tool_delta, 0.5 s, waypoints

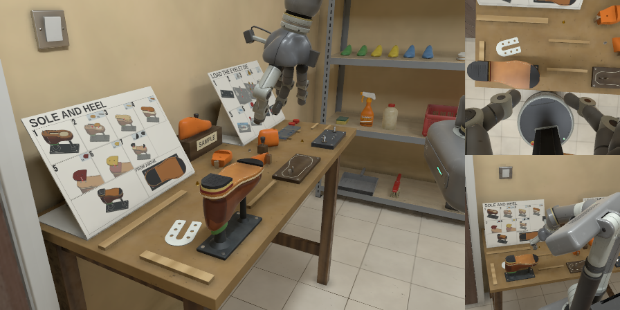R 78 203 798, -25 96 11, 49 3 87, 68, tips 0 -46 173, 30 125 157, 0 45 175, -30 124 157. Base. Camera 471, -1 36 93, 100 2 0

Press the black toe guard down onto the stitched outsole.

R500500491500503500501t500501500i500500500m500500500r500500500 B500500500
